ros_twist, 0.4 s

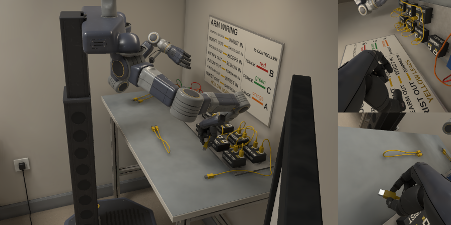R 399 -252 881, -1 -2 -100, -73 68 0, 3, tips 15 33 124, 16 58 125, 7 44 66, -10 40 58, -21 40 53. L 458 239 1052, 85 0 -53, 0 100 -1, 24, tips 16 -20 107, 16 -74 107, 6 -44 74, -10 -40 66, -21 -39 60. Base. Camera -68 -1474 1637, 22 88 -43, 97 -22 3

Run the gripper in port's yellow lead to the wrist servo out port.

right_twist: {linear: {x: 0.052, y: 0.011, z: 0.113}, angular: {x: 0.66, y: -0.81, z: -0.74}}
right_gripper: {position: 0.000}
right_thumb: {thumb_x: 0.000, thumb_y: 0.000, thumb_z: 0.000}
right_index: {index_x: 0.000, index_y: 0.000, index_z: 0.000}
right_middle: {middle_x: 0.000, middle_y: 0.003, middle_z: -0.005}
right_ring: {ring_x: 0.001, ring_y: 0.004, ring_z: -0.001}
right_little: {little_x: -0.001, little_y: 0.001, little_z: -0.003}
left_twist: {linear: {x: 0.000, y: 0.000, z: 0.000}, angular: {x: 0.00, y: 0.00, z: 0.00}}
left_gripper: {position: 0.024}
left_thumb: {thumb_x: 0.000, thumb_y: 0.000, thumb_z: 0.000}
left_index: {index_x: 0.000, index_y: 0.000, index_z: 0.000}
left_middle: {middle_x: 0.000, middle_y: 0.000, middle_z: 0.000}
left_ring: {ring_x: 0.000, ring_y: 0.000, ring_z: 0.000}
left_little: {little_x: 0.000, little_y: 0.000, little_z: 0.000}
cmd_vel: {linear: {x: 0.000, y: 0.000}, angular: {z: 0.000}}
